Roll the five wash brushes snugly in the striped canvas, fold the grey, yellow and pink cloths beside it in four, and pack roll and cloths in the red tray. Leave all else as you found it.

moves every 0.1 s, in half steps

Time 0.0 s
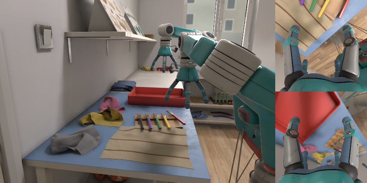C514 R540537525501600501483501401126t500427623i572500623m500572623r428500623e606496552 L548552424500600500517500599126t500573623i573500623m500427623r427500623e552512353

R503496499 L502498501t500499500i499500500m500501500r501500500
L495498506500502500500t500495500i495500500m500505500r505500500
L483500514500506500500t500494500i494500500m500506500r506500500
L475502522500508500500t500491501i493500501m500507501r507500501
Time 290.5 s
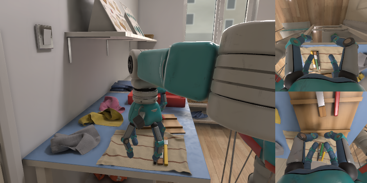C514 R523571451499600495573497431026t500480622i520500623m500520623r480500623e556515516 L507565360500600499418500442070t500542623i541500623m500458623r459500623e533508292

R492504593498494499500
R490506592498494499500
R490508592499492502500
R491508588499492502500e546494538
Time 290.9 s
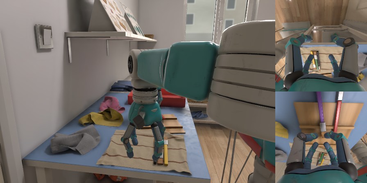C514 R520573470500600493576496435026t500480622i520500623m500520623r480500623e567516528 L507565360500600499418500442070t500542623i541500623m500458623r459500623e533508292

R495504555500496500500
R499498517
R500496500
hold
R501502503
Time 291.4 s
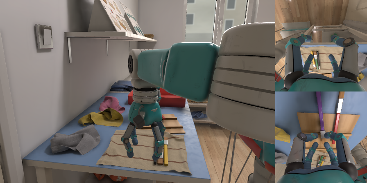C514 R520573475500600493577496436026t500480622i520500623m500520623r480500623e571515531 L507564360500600499418500442070t500542623i541500623m500458623r459500623e533509292

R503514519496492498500
R502528536494486499500
R502544534494484499500
R502550521494484499500
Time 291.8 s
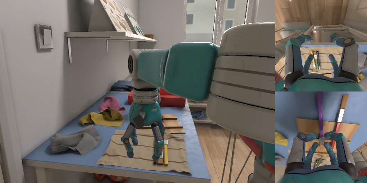C514 R520580480501599490582493443026t500480622i520500623m500520623r480500623e574518533 L507564360500600499418500442070t500542623i541500623m500458623r459500623e533509292

R501542507496490498500
R502528501498496499500
R503520499
R500514500
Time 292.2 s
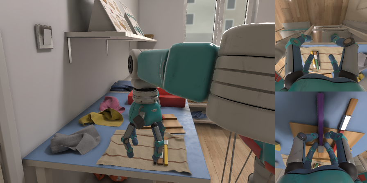C514 R520587481503599488584491447026t500480622i520500623m500520623r480500623e574522534 L507565360500600499418500442070t500542623i541500623m500458623r459500623e533509292

R500508500
hold
hold
Rt500503500i496500500m500497500r503500500
Ri495500500m500496500r504500500
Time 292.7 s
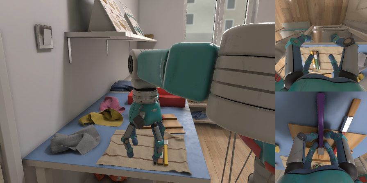C514 R520589481503599488584491447025t500481622i520500623m500519623r480500623e574522534 L507565360500600499418500442070t500542623i541500623m500458623r459500623e533509292

Rt500504500
Rt500504501i495500500m500496501r504500501
Rt500499500i500500499m500496500r505500500
Rt500501500i497500499m500498499r502500499
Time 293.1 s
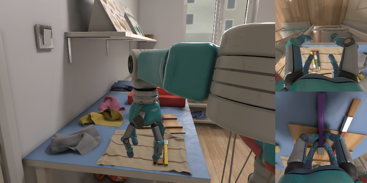C514 R520588481503599488584491447019t500484624i516500624m500516624r483500624e574522534 L507565360500600499418500442070t500542623i541500623m500458623r459500623e533509292

Rt500504497i492500496m500493496r507500496
Rt500509496i487500494m500489494r511500494
Rt500509495i487500493m500488493r512500493
Rt500508496i488500494m500489494
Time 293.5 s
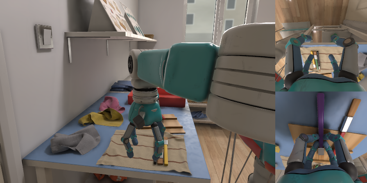C514 R520589481503599488584491447016t500485622i514500622m500514622r485500622e574522534 L507565360500600499418500442070t500542623i541500623m500458623r459500623e533509292

hold
Rr511500495
hold
R503492497
R504466482502504501500
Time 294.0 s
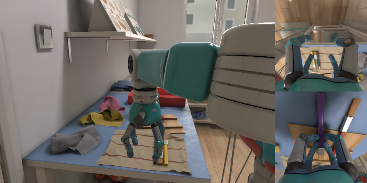C514 R520588481503599488584491447016t500485622i514500622m500514622r485500622e574522534 L507565360500600499418500442070t500542623i541500623m500458623r459500623e533509292

R505438463504508502500
R507434440504510500500
R507448426503510499500
R507460416503508499500e451482458
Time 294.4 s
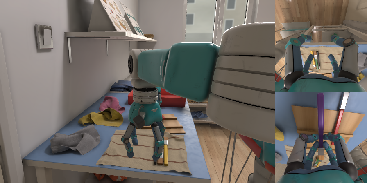C514 R521577470502600490580493441016t500485622i514500622m500514622r485500622e568518529 L507564360500600499418500442070t500542623i541500623m500458623r459500623e533509292

R509470412504508500500
R509478410504510502500
R508484409502510501500
R508488409502510501500
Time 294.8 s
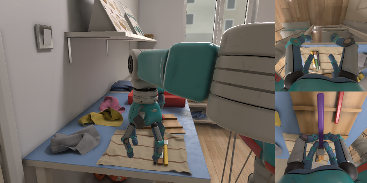C514 R522572451501600493576495436016t500485622i514500622m500514622r485500622e557516518 L507565360500600499418500442070t500542623i541500623m500458623r459500623e533509292

R507492407503510499500
R506498408503510499500e452496426
R507502407504510502500
R506506408504510502500i489499495m500490495r511499494
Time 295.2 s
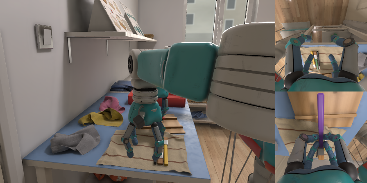C514 R524572431500600496571497430016t500485622i514500622m500514622r485500622e547515502 L507565360500600499418500442070t500542623i541500623m500458623r459500623e533508292

R506512408502510501500
R504520412502510501500
R501526413502510501500
R500536417503510499500
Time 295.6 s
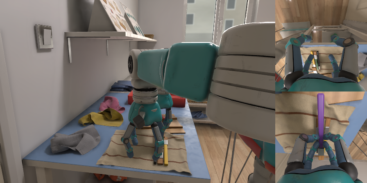C514 R524576412500600498566499425016t500485622i514500622m500514622r485500622e540518484 L507565360500600499418500442070t500542623i541500623m500458623r459500623e533508292

R499544429504508500500
R498530460502504501500i489499495r511499495
R500510485
hold
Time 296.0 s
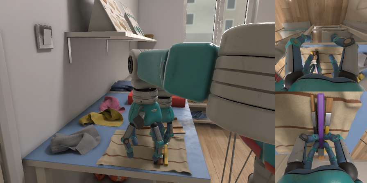C514 R524583402500600500563500422016t500485622i514500622m500514622r485500622e539522473 L507565360500600499418500442070t500542623i541500623m500458623r459500623e533508292

hold
R502504501
R501512503i489499495r511499495e500502500
R500516500497500501500i489499495r511499495
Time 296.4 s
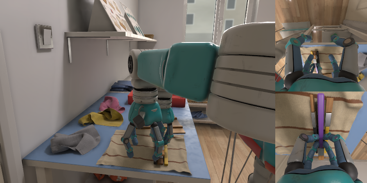C514 R524585402500600500563500422016t500485622i514500623m500514622r485500622e539522474 L507564360500600499418500442070t500542623i541500623m500458623r459500623e533508292

R498512499t500506497i492499496m500492496r508499496
R502508501t500502499i497500499m500497499r503500499
Rt500499500i501500500m500501500r499500500
Rt500498500i502500500m500502500r498500500
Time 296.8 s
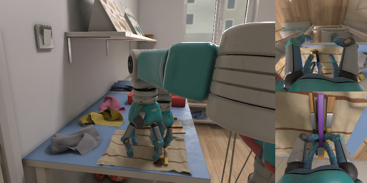C514 R524587402500600499563499422019t500484622i515500623m500516623r484500623e539523474 L507565360500600499418500442070t500542623i541500623m500458623r459500623e533508292

Rt500498500i502500500m500502500r498500500
hold
hold
hold
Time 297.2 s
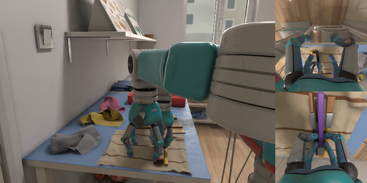C514 R524587402500600499563499422022t500482622i517500623m500517623r482500623e539523474 L507565360500600499418500442070t500542623i541500623m500458623r459500623e533508292

hold
hold
hold
Ri502500500m500501500
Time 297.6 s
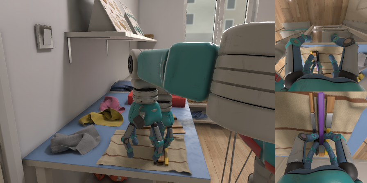C514 R524587402499600499563499422022t500482622i517500623m500517623r482500623e539523474 L507565360500600499418500442070t500542623i541500623m500458623r459500623e533508292

Rt500499500m500502500r499500500
R500488504500498500500i503500500r498500500
R499456517498494499500t500498500
R501430533498492499500m500502500
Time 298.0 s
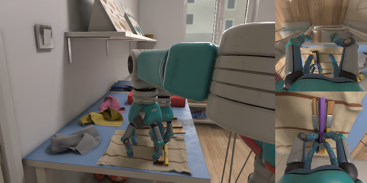C514 R523581405500600498565498424025t500481622i520500623m500519623r481500623e539521476 L507565360500600499418500442070t500542623i541500623m500458623r459500623e533508292

R503432556498494499500
R504448574498494499500t500499501m500501501
R506464584497494501500t500500501
R511476588499494502500e530482585
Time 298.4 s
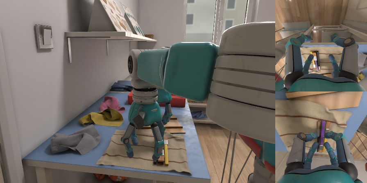C514 R524571421500600496568497427028t500480623i520500623m500520623r480500623e542516491 L507565360500600499418500442070t500542623i541500623m500458623r459500623e533508292

R513484589500494500500
R512490591498494499500
R514496592498494499500
R516498592500494500500
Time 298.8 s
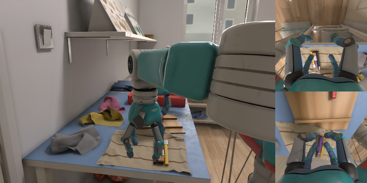C514 R527570440500600495572496430027t500480623i520500623m500520623r480500623e551514509 L507565360500600499418500442070t500542623i541500623m500458623r459500623e533508292

R518502591500492500500
R519504590498492499500
R519508590498494499500
R517510589500494500500e565492560
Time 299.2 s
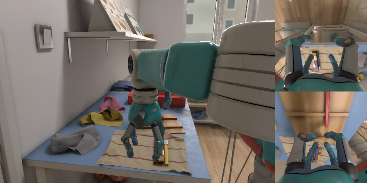C514 R530572460501600493575495434027t500480623i520500623m500520623r480500623e564515525 L507565360500600499418500442070t500542623i541500623m500458623r459500623e533508292

R519510590500494500500
R519508576500494500500
R511504544
hold
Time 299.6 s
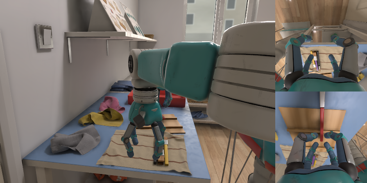C514 R533574473501600493577495437027t500480623i520500623m500520623r480500623e576514534 L507564360500600499418500442070t500542623i541500623m500458623r459500623e533508292

hold
R503498499
R502502510
R503510538496502500500
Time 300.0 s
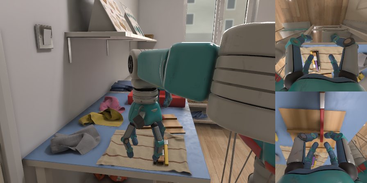C514 R533574474501600493577495437027t500480623i520500623m500520623r480500623e576514535 L507565360500600499418500442070t500542623i541500623m500458623r459500623e533508292

R501524562494502499500
R503544558494500499500
R501554538496500500500
R501542518
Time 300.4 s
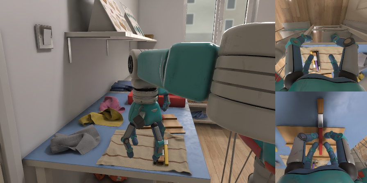C514 R533584485501599489577491436027t500480623i520500623m500520623r480500623e584517539 L507565360500600499418500442070t500542623i541500623m500458623r459500623e533509292

R500526504
R501518498
R501516498
hold
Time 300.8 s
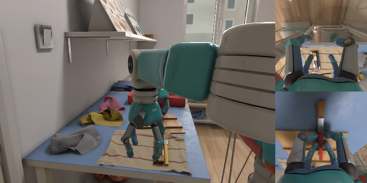C514 R533588485501599489577492436027t500480623i520500623m500520623r480500623e584519539 L507565360500600499418500442070t500542623i541500623m500458623r459500623e533509292

hold
Rt500502500i499500500m500498500
Rt500505500i495500500m500494500r504500501
R502498501t500505500
Rt500506500i495500500m500494500r504500500
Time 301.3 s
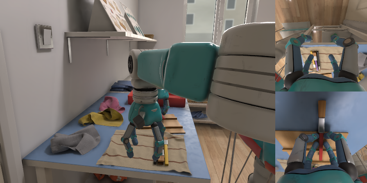C514 R533588485501599489577492436020t500484624i517500623m500517624r482500624e584519539 L507565360500600499418500442070t500542623i541500623m500458623r459500623e533508292

Rt500501500m500494500r506500500
Rt500503498i497500498m500496498r504500498
Rt500506497i492500496m500491495r509500496
Rt500510495i487500493m500487492r513500493
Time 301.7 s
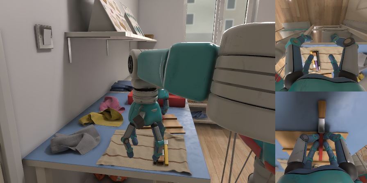C514 R533589485501599489577492436016t500485623i516500623m500515623r484500623e584519539 L507565360500600499418500442070t500542623i541500623m500458623r459500623e533509292

Rt500510495i487500493m500486492r513500493
hold
Ri488500495
hold
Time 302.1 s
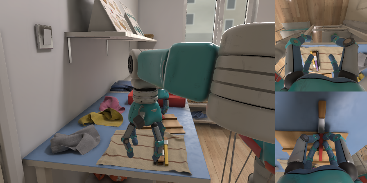C514 R533589485501599489577492436015t500486623i515500622m500514623r485500623e584519539 L507565360500600499418500442070t500542623i541500623m500458623r459500623e533509292

hold
R500464480502502501500
R499434458502506501500
R498430436502506501500e460476478
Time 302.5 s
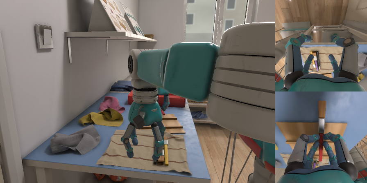C514 R532580479500599490575493434015t500486623i515500623m500514623r485500623e582517538 L507564360500600499418500442070t500542623i541500623m500458623r459500623e533508292

R499446423503506499500e444482469
R499462414504506500500e432488457
R497472409504506500500
R496476406502506501500
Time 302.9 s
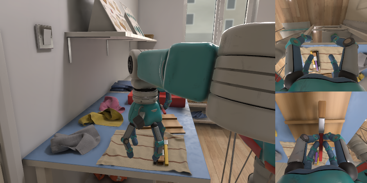C514 R532573460500600493572495431015t500486623i515500623m500514623r485500623e569514529 L507565360500600499418500442070t500542623i541500623m500458623r459500623e533508292

R498480407502506501500
R496486406502506501500
R496492406503506499500
R497498404503506499500
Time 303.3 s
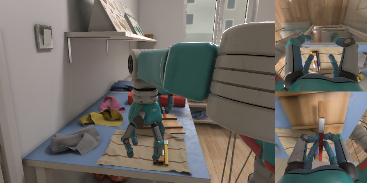C514 R531571440500600495569496428015t500486623i515500623m500514623r485500623e554515515 L507565360500600499418500442070t500542623i541500623m500458623r459500623e533508292

R497500404502506501500
R496504406502506501500e453498413
R496510406503506499500
R495518408503506499500
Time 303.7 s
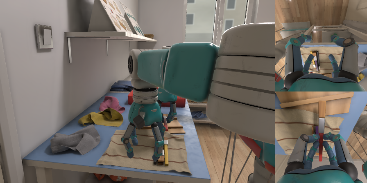C514 R530573420501600497566498425015t500486623i515500623m500514623r485500623e544515496 L507565360500600499418500442070t500542623i541500623m500458623r459500623e533509292

R494526410502506501500
R494536416504506502500
R493542427
R495530456502502501500
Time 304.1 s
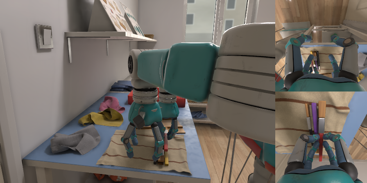C514 R528581404500600500563500422015t500486623i515500623m500514623r485500623e539520477 L507565360500600499418500442070t500542623i541500623m500458623r459500623e533509292

Ri488499494
R500498500
R502496501
hold
R503502499
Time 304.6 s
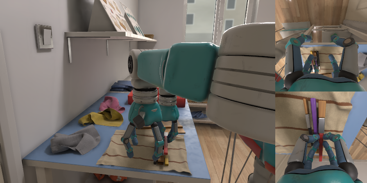C514 R528582403500600500563500422015t500486623i515500623m500514623r485500623e539521475 L507565360500600499418500442070t500542623i541500623m500458623r459500623e533509292

R503506499
R503510499502498501500
R503510499
R503510499503498499500
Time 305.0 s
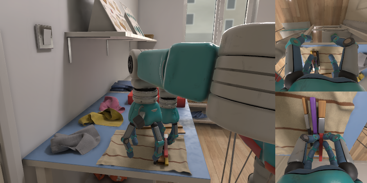C514 R528584403500600501563501423015t500486623i515500623m500514623r485500623e539522474 L507565360500600499418500442070t500542623i541500623m500458623r459500623e533509292

R503508499503498499500t500507496i491499495m500491495r509499496
R503504499t500502499i497500499m500497499r503500499
Rt500499500i501500500m500501500r499500500
Rt500498500i502500500m500502500r498500500
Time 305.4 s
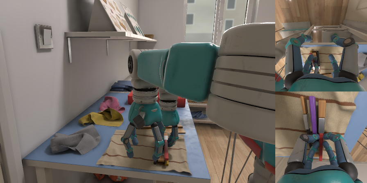C514 R528586403500600502564501423017t500485623i516500623m500515623r484500623e539523473 L507565360500600499418500442070t500542623i541500623m500458623r459500623e533509292

Rt500497500i503500500m500503500r497500500
hold
hold
Rm500501500
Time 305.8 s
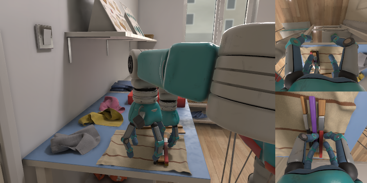C514 R528586403500600502564501423023t500482623i518500623m500518623r481500623e539523473 L507565360500600499418500442070t500542623i541500623m500458623r459500623e533509292

Rt500499500m500501500
hold
hold
R505478504t500498500i502500500m500502500r498500500 L516504509t500498500i497500500m500503500r504500500
R508458508500502500500t500497500i503500500m500503500r497500500 L531510518t500492499i489500498m500511498r511500498
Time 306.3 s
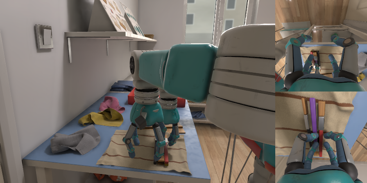C514 R529583403500600502564502423026t500480623i519500623m500519623r480500623e539522474 L509566361500600499418500442068t500541623i541500623m500459623r460500623e533509293

R512454516500504500500m500503500 L539512522t500498500i497500500m500503500r503500500
R515460524t500497500i503500500m500504500r497500500 L539512522t500490498i487500497m500513497r513500497
R521468531500502500500e506478536 L539512522t500499501i501500501m500499501r499500501
R524472535499504502500t500497500i503500500m500503500r497500500e508478541 L539512522t500495499i493500499m500507499r507500499
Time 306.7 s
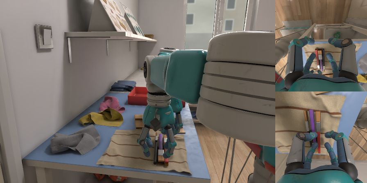C514 R532576409500600502562501422033t500477623i522500623m500523623r477500623e539517479 L517569366500600499418500442053t500534623i532500622m500468622r468500622e531510295

R525480537e509486543 L539512522502500501500t500501501i502500501m500498501r498500501
R526486540498502499500t500497500i503500500m500503500r497500500e511490544 L539514522i501500501m500499501
R528494541499504497500e512496547 L539512522t500496500i496500500m500504500r505500500
R528498541500504500500t500497500i503500500m500503500r497500500 L539512522t500497501i498500501m500502501r501500501
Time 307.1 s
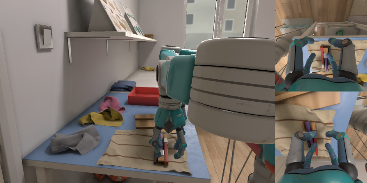C514 R537573417500600501560500420038t500474623i525500623m500526623r475500623e542514489 L525572371500600500418500442050t500532623i531500623m500469623r470500623e529511298

R528504541 L539514522t500495499i493500499m500507499r506500499
R526508540500502500500t500498500i503500500m500503500r497500500 L539514522t500489497i484500495m500516495r515500495
R527516538500504500500 L539512522t500497499i497500499m500503499r503500499
R525518533t500499500 L535510520t500493498i491500497m500509497r510500497
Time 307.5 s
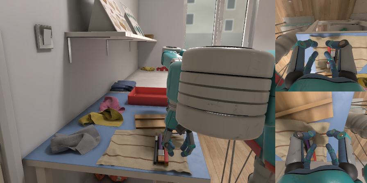C514 R543576426500600501558501419043t500472623i528500623m500528623r472500623e544515497 L533575375500600500418500442033t500525621i522500621m500478621r478500620e527513303

R515510520500502500500 L521506512t500504502i508500503m500492503r492500503
L509500504
R503498499
Lr496500501
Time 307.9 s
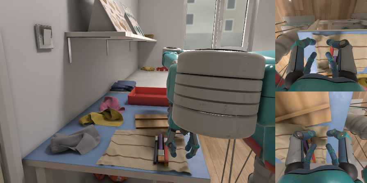C514 R544577428500600501558501418044t500471623i528500623m500529623r472500623e546516500 L534576376500600500418500442043t500528623i528500623m500472623r472500623e526514305

R503500497 L502498501
R516506494500500496500 L515506500500500496500
R528514491497500492500 L530514500499500493500
R533520490498500490500 L535520500500500491500
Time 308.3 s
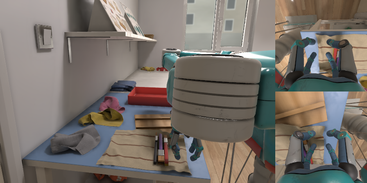C514 R548580426504600499558497418044t500471623i528500623m500529623r471500623e545518499 L538578377503600499418502442044t500528623i529500623m500471623r471500623e526515306

R528526491498500490500 L530526500500500491500
R521532492498500490500 L522532499498500490500
R513534495497500492500 L515534500498500490500
R507526499 L508524501
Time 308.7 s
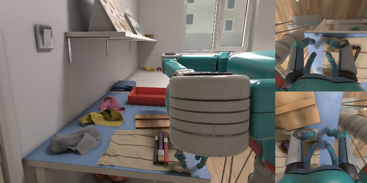C514 R552587425510599498557492418044t500471623i528500623m500529623r471500623e545524498 L542586377510599498419507442044t500528623i529500623m500471623r471500623e525520307

R503514499 L504514500
R502508501 L501508498
R500508500 L501508498
R500508500 L502508501e498498504
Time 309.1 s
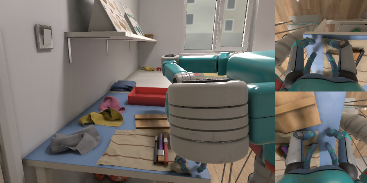C514 R552589425510599498557493418044t500471623i528500623m500529623r472500623e545526498 L543588376510599499419507442044t500528623i529500623m500471623r471500623e525522307

R503508499t500501500i499500500m500498500r501500500 L502508501t500499500i499500500m500501500e498500504
R501504498t500505499i493500498m500492498r508500498 L499504502t500494498i491500497m500509497r508500497
R499500497501500498500t500511496i484500494m500483494r516500494 L499500502t500488496i483500494m500517494r517500494
R497500497t500518492i474500488m500474487r526500488 L498500504t500482492i474500488m500526488r526500488
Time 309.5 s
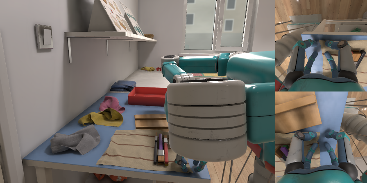C514 R551590425510599498557493418027t500479621i519500620m500519620r481500620e544527498 L542589377510599499419507442025t500520621i518500620m500482620r481500620e525522308

R499500497t500520490i472500484m500472484r528500484 Lt500481491i474500486m500526486r527500486
R499498497t500515493i480500489m500480489r520500489 L500498504t500485493i481500489m500519489r519500489
R497498497t500505499i492500498m500493498r508500498 L498498504t500495499i493500498m500507498r507500499
R497498497t500488507i512500508m500512508r488500508 L498498504t500512507i512500508m500489508r488500508
